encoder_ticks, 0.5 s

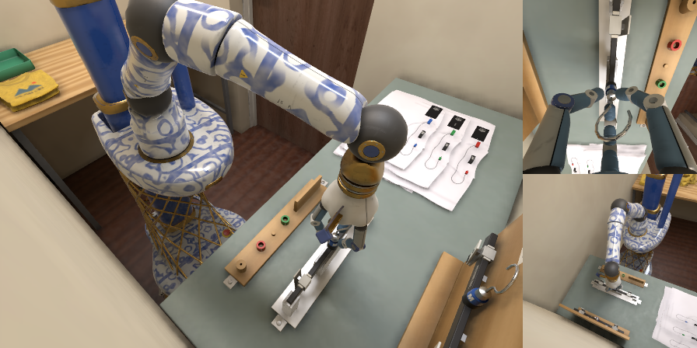R joints 11 42 33 76 -24 69 -135, 597 87 119, -1 -1 -100, -94 35 0, 20, tips 0 -18 146, 15 9 146, -15 9 146. Torso joints 516. Base. Camera 710 -205 613, -50 44 -75, 68 74 -2
2168,2522,2425,2915,1780,2836,509,20,0,-18,146,15,9,146,-15,9,146,516,0,0,2048

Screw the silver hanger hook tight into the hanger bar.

2190,2533,2491,2855,1741,2905,226,19,0,-18,146,15,9,146,-15,9,147,516,0,0,2048
